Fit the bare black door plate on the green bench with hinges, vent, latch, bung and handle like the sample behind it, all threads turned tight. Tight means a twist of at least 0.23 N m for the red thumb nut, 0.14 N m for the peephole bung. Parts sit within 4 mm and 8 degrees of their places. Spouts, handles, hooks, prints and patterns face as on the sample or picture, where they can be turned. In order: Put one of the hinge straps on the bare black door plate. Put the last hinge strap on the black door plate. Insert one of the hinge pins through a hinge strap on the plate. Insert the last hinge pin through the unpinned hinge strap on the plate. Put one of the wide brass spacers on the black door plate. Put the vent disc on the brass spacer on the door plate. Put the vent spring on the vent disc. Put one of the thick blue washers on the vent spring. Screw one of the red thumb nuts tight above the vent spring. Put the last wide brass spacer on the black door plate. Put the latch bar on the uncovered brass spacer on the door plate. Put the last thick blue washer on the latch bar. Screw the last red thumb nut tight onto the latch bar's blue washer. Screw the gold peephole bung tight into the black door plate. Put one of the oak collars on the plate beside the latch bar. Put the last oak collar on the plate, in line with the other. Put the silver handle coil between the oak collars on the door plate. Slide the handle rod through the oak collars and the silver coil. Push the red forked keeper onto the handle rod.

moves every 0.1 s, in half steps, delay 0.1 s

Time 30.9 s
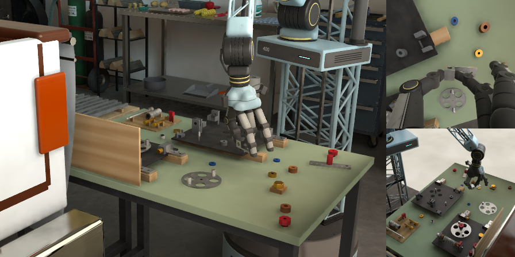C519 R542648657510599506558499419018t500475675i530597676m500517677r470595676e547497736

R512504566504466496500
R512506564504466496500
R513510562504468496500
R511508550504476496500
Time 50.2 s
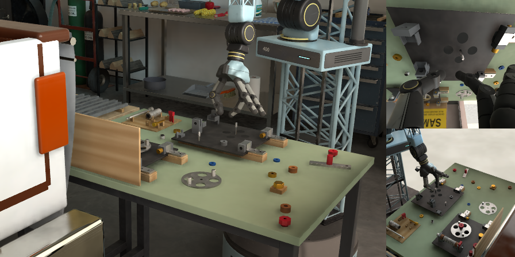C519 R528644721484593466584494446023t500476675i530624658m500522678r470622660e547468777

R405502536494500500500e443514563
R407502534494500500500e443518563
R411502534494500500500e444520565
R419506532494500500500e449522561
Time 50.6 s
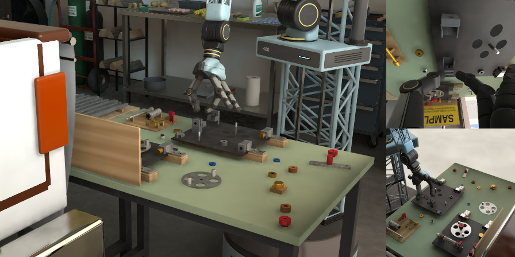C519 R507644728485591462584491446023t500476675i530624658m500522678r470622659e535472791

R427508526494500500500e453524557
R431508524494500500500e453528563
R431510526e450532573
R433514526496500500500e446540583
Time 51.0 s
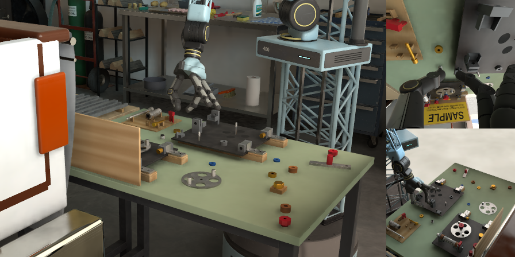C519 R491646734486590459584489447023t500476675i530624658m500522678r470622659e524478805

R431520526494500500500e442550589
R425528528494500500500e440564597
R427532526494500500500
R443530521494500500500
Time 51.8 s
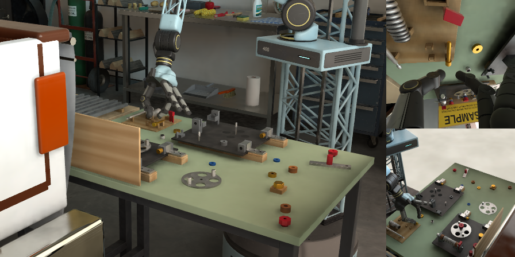C519 R468655743486588454584485447023t500476675i530624658m500522678r470622659e506498833

hold
hold
R500506500
R500514500
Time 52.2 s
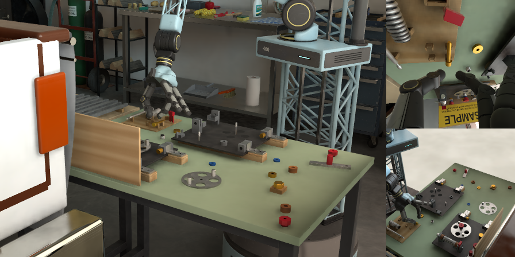C519 R468655743486587454584486447023t500476675i530624658m500522678r470622659e507498832

R498524500500502500500
R498528502
R500526500
R500522502e493506472
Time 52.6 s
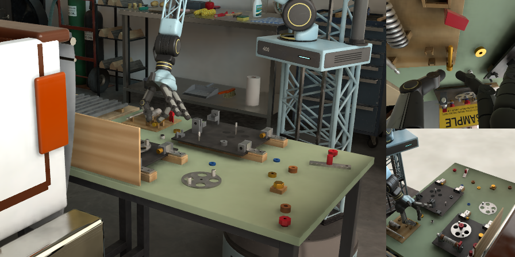C519 R468661743486587454583485446023t500476675i530624658m500522678r470622660e505500826

R500516500500500502500e494504480
R500510500e498504488
Re500502494
hold
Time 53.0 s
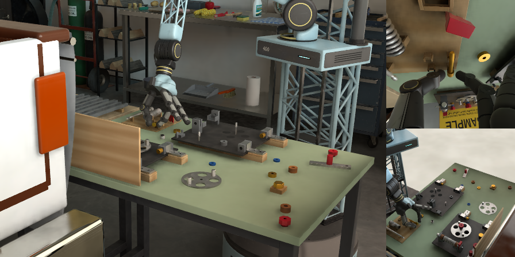C519 R468664743485587453583486447023t500476675i530624658m500522678r470622659e504501824

hold
Rt500501500m500499500r500503497
Rt500504500m500495500
hold
Rt500504500m500495500
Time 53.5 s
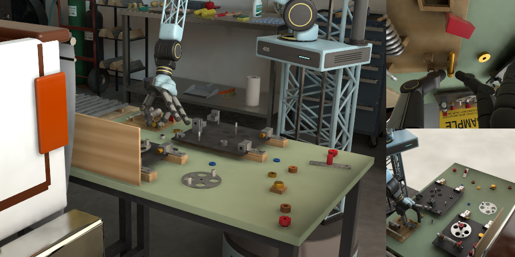C519 R468664743485587454583486446017t500478675i530624658m500519678r470621660e504501823

Rt500504500m500495500
Rt500504500m500499500
Rt500504499m500492497r500503497
Rt500514494i500497502m500476488r500499500
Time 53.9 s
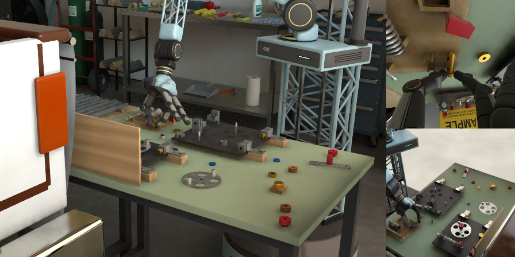C519 R468664743485587454583486446013t500481676i530624658m500517678r470621660e504501824

Rt500524488i500493505m500462478r500496503
Rt500526486i500491507m500460476r500494505
Rt500527487i500493505r500495504
Rt500526487i500497502r500496503
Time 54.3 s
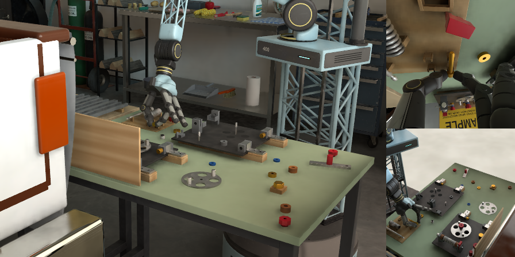C519 R468664743485587454583486446009t500482675i530610669m500515677r470613667e504501823

Ri500499501m500460477r500496502
Rr500497502
hold
Ri500501499r500495503
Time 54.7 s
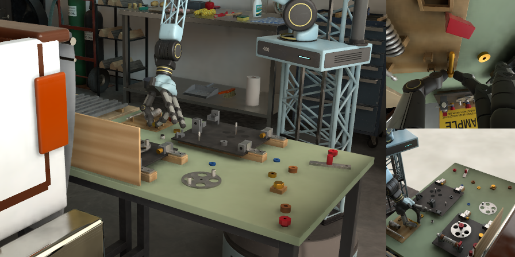C519 R468664743485587454583486446009t500482675i530608670m500515677r470609669e504501823

R500496500r500496502
R502488500
R504474498r500497502
R506462494r500495503
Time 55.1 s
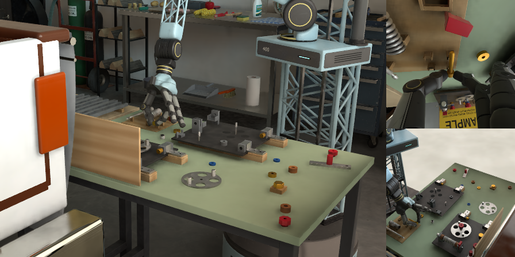C519 R468661743485587454583486446009t500482675i530604673m500514677r470605672e505499825

R512448480
R525438467502500500500i500504497r500499500
R539438449502500502500r500499500
R550446435502500502500
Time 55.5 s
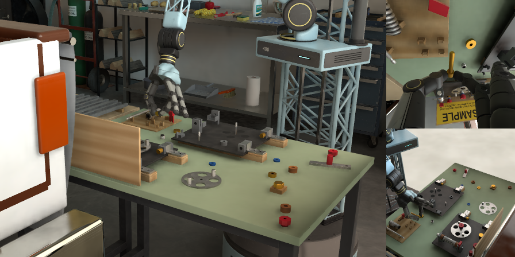C519 R474649736484587454583487446009t500482675i530602674m500514677r470600674e513488820

R554458431502500502500r500497501
R554468431502500502500
R554476431502500502500r500496501e550466407
R552482431504500502500e548474415
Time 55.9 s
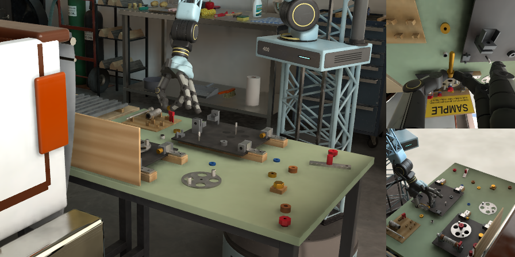C519 R486641721483588455583489446009t500482675i530602674m500514677r470597675e525478800

R552486433504500502500e548480419
R552490431502498502500e548484419
R552492431502498504500e548488421
R554496431e548492423
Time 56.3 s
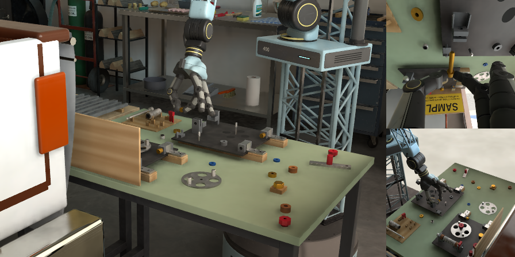C519 R497639706481588457584492447009t500482675i530602674m500514677r470595676e535474783

R556498429502502502500e552494421
R556502427504500502500e552498423
R556504429504500502500e552502425
R554508429502500504500e552506425
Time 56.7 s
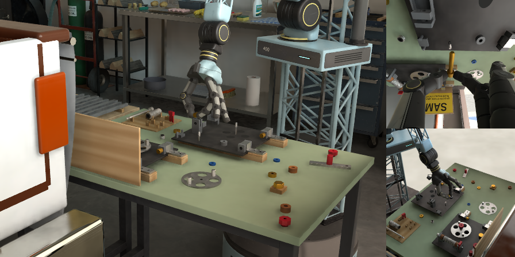C519 R509640690480589459584494446009t500482675i530602674m500514677r470595676e546474766

R556512427e554512425
R558518427502500502500e554516425
R558524425502500502500e554522423
R558532425502500504500e552530421
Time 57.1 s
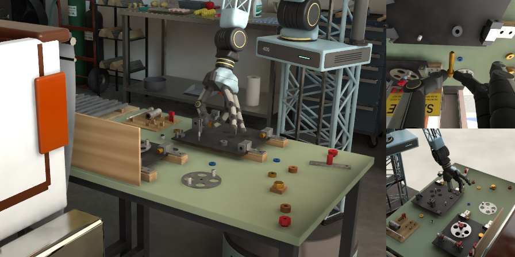C519 R522644674478589460584496446009t500482675i530601674m500514677r470595676e557478750

R554542427502500504500e550538421
R549548437e548542423
R537546455502500502500e537538437
R523536471
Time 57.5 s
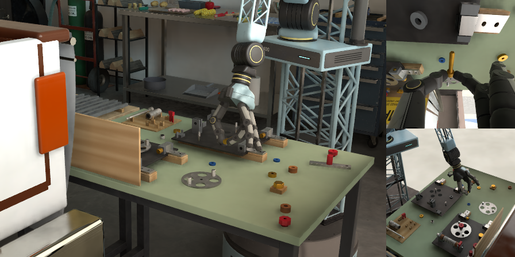C519 R532654661477589462584499446009t500482675i530601674m500514677r470595676e567486734

R510520486
R504508496
hold
hold
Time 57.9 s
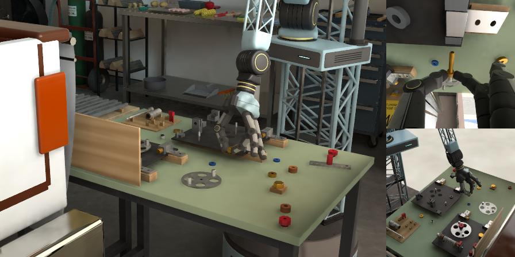C519 R534657659476589462584499446009t500482675i530602674m500514677r470595676e568489731

hold
hold
hold
R500504502
R502510504
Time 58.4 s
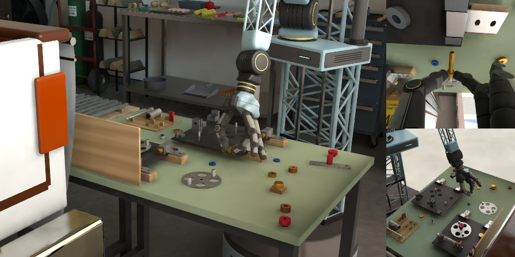C519 R534657659476589462584499446009t500482675i530602674m500514677r470595676e568489731

R504514504
R506516504
R506516506
R504512508500500502500m500461478r500499501
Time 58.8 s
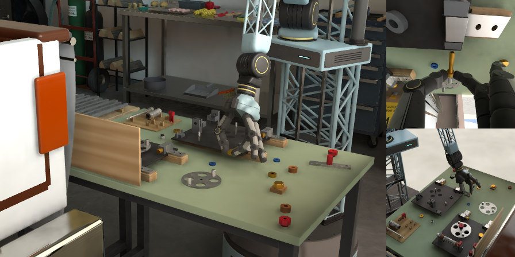C519 R535660660476589462584499446009t500482675i530602674m500514677r470595676e566491730

R504504508
R506500508
hold
R500498504
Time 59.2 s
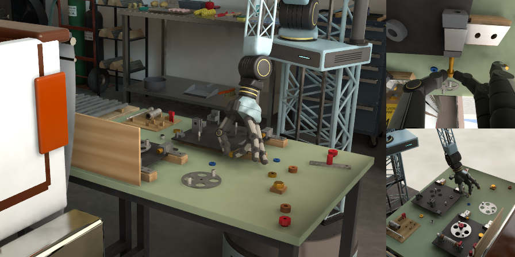C519 R536661661475589462584500446009t500482675i530602674m500515677r470595676e566491730

hold
R502500502
hold
hold
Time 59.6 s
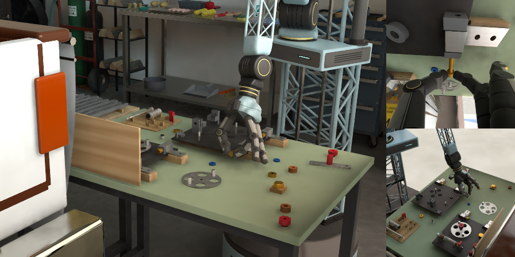C519 R536661662475589462584500446009t500482675i530602674m500515677r470594676e566491730

R502498506
R504498510
R508500514
R512500516
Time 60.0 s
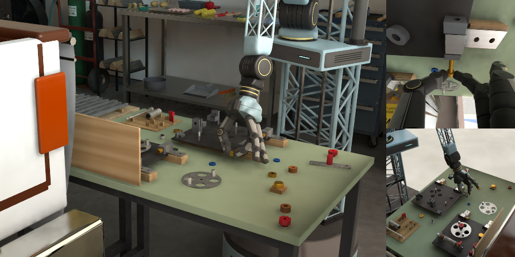C519 R536661663475589462584500446009t500482675i530602674m500515677r470594676e565491731

R514500518
R514500520
R512500520
R512500518
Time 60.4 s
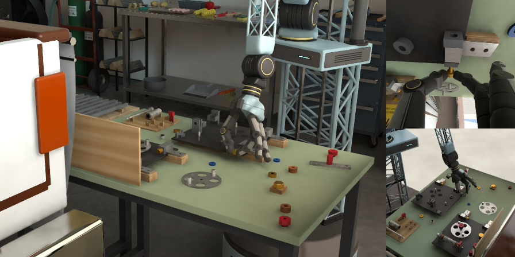C519 R539661667475589461584500446009t500482675i530602674m500515677r470594676e565489732

R512500518
R512498518e486496514
R510498516e486496512
R506500514e494498506
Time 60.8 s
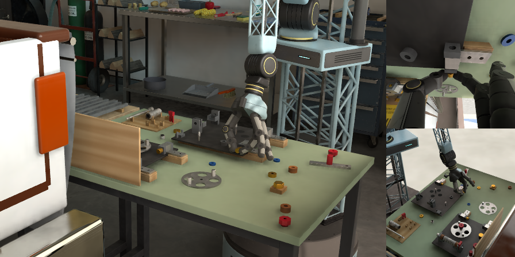C519 R542661671475589462584500446009t500482675i530602674m500515677r470594676e563488734

R506500508e498498502
R504500506e500500502
Re500500502
hold
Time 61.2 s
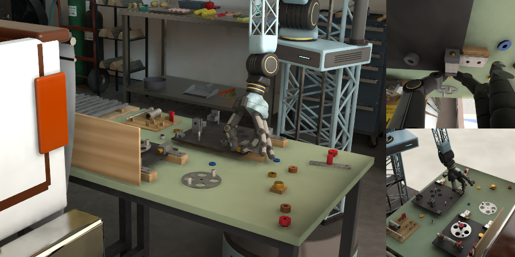C519 R542661673475589461584500446009t500482675i530602674m500515677r470594676e563488735

hold
Rt500521490i500505497m500470485
Rt500507497i500502499m500489496
Rt500499500i500501500m500499500
Ri500499500m500500499
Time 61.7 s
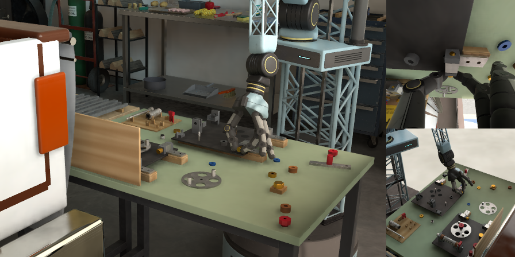C519 R542661673475589462584500446011t500482675i530603674m500515678r470594676e563488735

Rt500499500m500500499
Rm500500499
Rt500497500i500505497m500503500r500506497
Rt500494500i500511493m500506500r500514493
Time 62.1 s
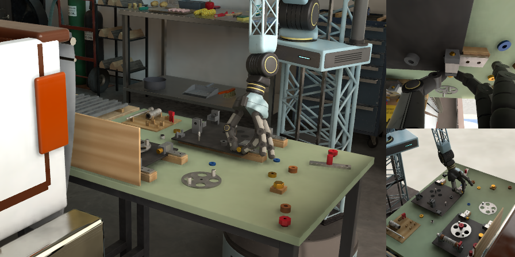C519 R542661673475589462584500446014t500480675i530601674m500517677r470594676e563488735

Rt500492501i500515490m500507501r500519489
Rt500492501i500515490m500504501r500519488
Rt500493501i500512490r500516489
R500492500i500508493r500511491
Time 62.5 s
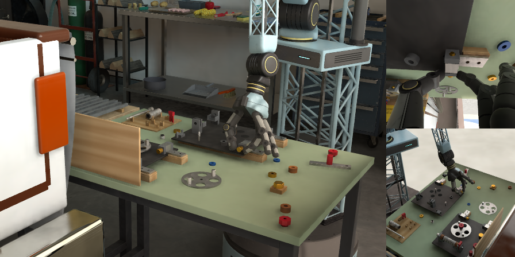C519 R543661673475589462584500446027t500473675i530618663m500524678r470615665e563488735

R500484500t500496501i500505496r500507494
R500476498t500501500
R498472498t500504500
R498474498i500502498
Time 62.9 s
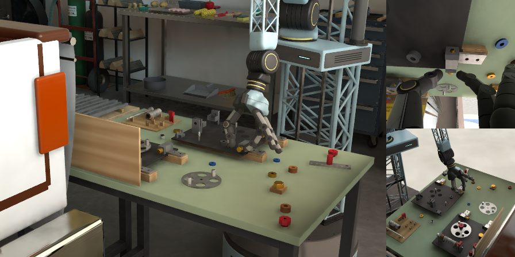C519 R543657672476589462584500446030t500470676i530623659m500524678r470624658e566484737

R500480500
R498490500i500501499
R498496500
R500498500
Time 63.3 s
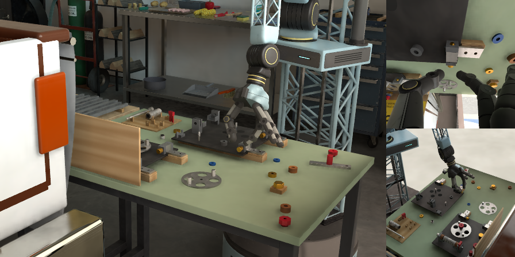C519 R542654672475589462584500446027t500474676i530624657m500524678r470624657e568482738

hold
hold
hold
Rt500497501m500503501
Rt500481506m500519505
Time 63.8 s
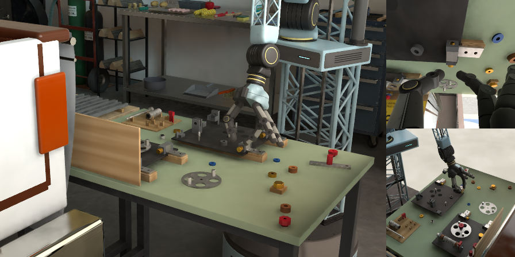C519 R542653672475589462584500446027t500474676i530624657m500524678r470624657e568482738

Rt500457506m500543505
Rt500441500m500557500
R500500500t500450495m500549495
Rt500467493
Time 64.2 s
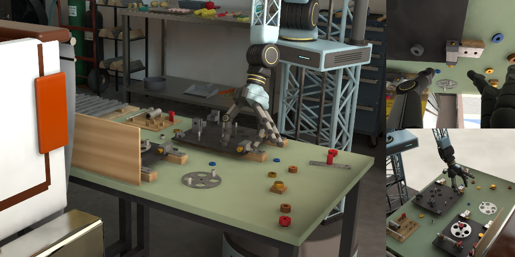C519 R542653672475589462584500446134t500422681i530624657m500579682r470624657e568482738

Rt500485495
hold
Rm500501499
R502498498t500502499m500497499
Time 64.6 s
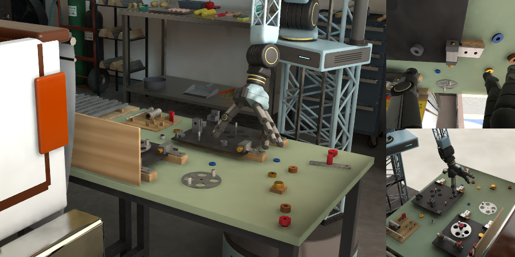C519 R542653672475589462584500446152t500408677i530624657m500590679r470624657e568482738

R504496496500498498500t500506499m500493499
R504494492502496498500t500509500m500491500
R506494488504496498500t500510500m500490500
R508492486506496496500t500510500m500490500
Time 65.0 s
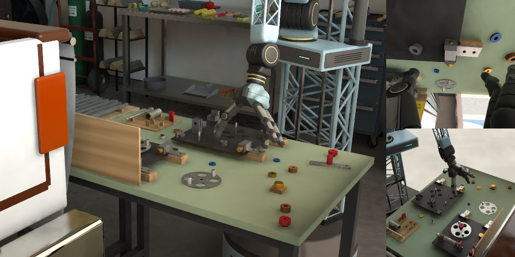C519 R543653671477590462585500448143t500416676i530624657m500582678r470624657e570482738

R508492486506498496500t500508500m500489500
R508494484504498498500t500507499m500489499
R512496484504496498500t500506499m500489500
R510496484506496496500t500506499m500489500
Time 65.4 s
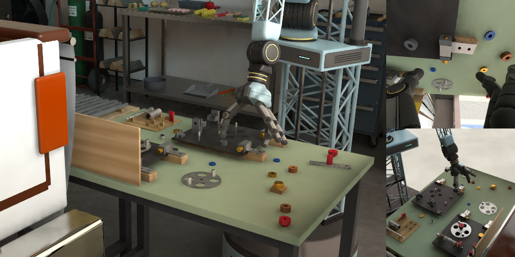C519 R545651668480592465587500450119t500425676i530624657m500568678r470624657e576481736

R508496484506496496500t500507499m500489500
R510498482506496498500t500508500m500489500
R510498482504496498500t500509500m500489500
R512498484504496498500t500509500m500488498
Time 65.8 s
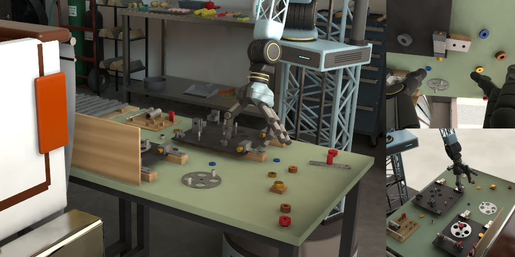C519 R548651664483593468588500453099t500433676i530624657m500555678r470624657e583482732

R510498484506496496500t500509500m500488493
R510498482506496496500t500509500m500488488
R510500482506496498500t500509500m500489485
R510500484504496498500t500509500m500490489
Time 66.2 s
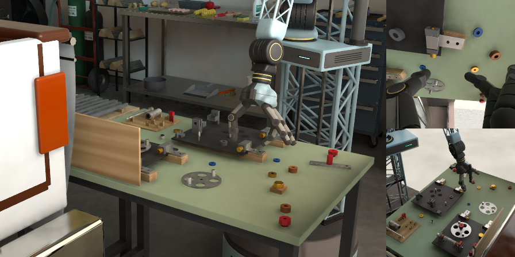C519 R550651660486595472590500456073t500443676i530624657m500539669r470624657e589483729

R510500484504498498500t500510497m500491494
R510500484506498498500t500511491m500497498
R510502484506496498500t500511486m500497499
R510502482506496498500t500511485
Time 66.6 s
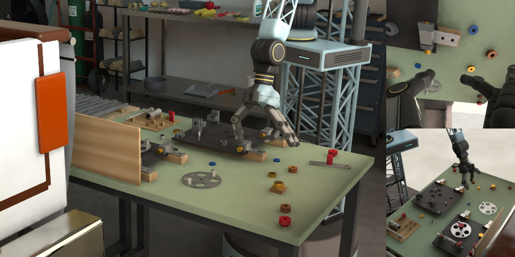C519 R553651657489596475591500458051t500456671i530624657m500530660r470624657e594486726

R508502484506496496500t500510490
R512504482504496496500t500507497m500497499
R510504484504496498500t500503503i500496504m500488495r500496504e518514484
R510504484506496498500t500496501i500500499m500500501r500501500
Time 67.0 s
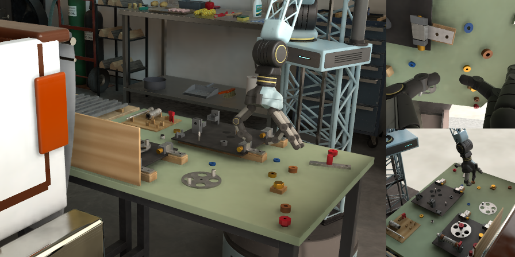C519 R555652653491597479592500461037t500467659i530624657m500528659r470624657e597488723

R512504482506496498500t500499499i500501499m500503502
R508506484504496498500t500502498
R510506486504496498500t500504498
R510504484506496498500m500501500
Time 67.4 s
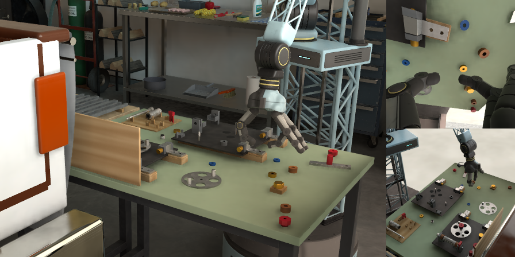C519 R558653650493598483593500464038t500467659i530625657m500528660r470624658e600492720

R510506482506496498500
R508508484506496498500
R508508486506496498500
R510508484504496498500
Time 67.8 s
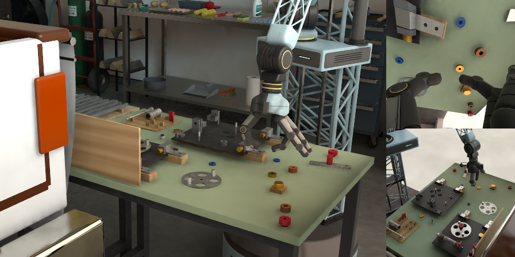C519 R560654646495599487594500467036t500469658i530625657m500528660r470624658e602496717

R510510486504498498500
R508510486506498498500
R508512486506496498500
R508512486504496498500
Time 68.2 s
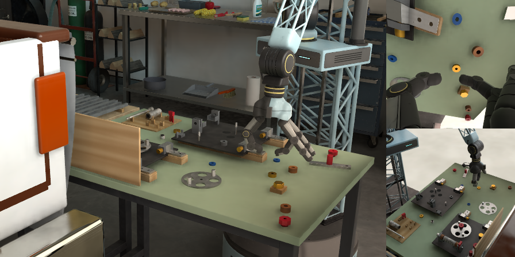C519 R562656643497600491595500469036t500469658i530625657m500528660r470624658e603500714

R506514488504496498500
R506514490506496498500
R506516490506496498500
R506516492506496498500
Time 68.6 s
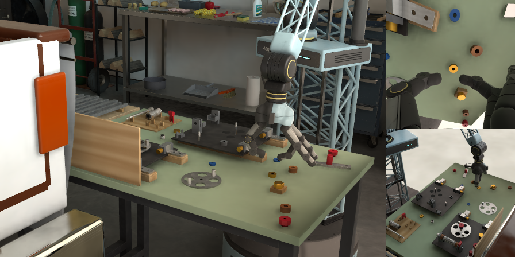C519 R564660641498600495596500472036t500469658i530625657m500528660r470624658e604504711

R504514492504496498500e504522486
R504514494504496498500
R504512494504498498500
R500508498
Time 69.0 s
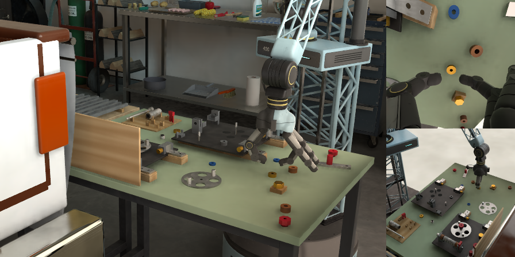C519 R565663639500600499597500475036t500469658i530625657m500528660r470624658e604509709

hold
R500500500
hold
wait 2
R500506502
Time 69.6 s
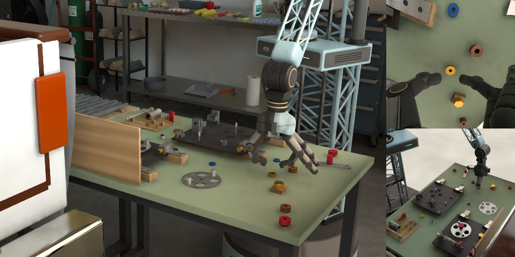C519 R565664639500600500597500475036t500469658i530625657m500528660r470624658e604509708

R502516502
R502524500
R502528500
R500526500
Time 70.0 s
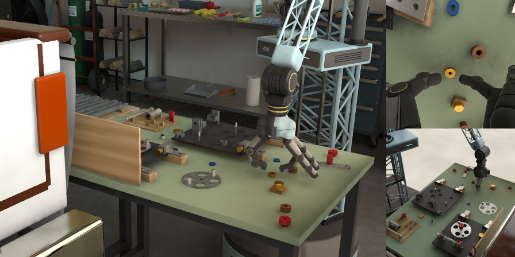C519 R565669639500600500597500475036t500469658i530625657m500528660r470624658e603512707

R500522500
R500516500
R500510502
hold
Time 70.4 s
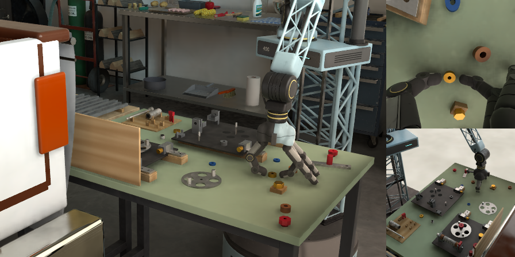C519 R566672639500600500597500475036t500469658i530625657m500528660r470624658e603515706

R498502502
Rt500501500m500499500
Rt500504500m500495500
hold
Rt500504500
Rt500503500m500496500
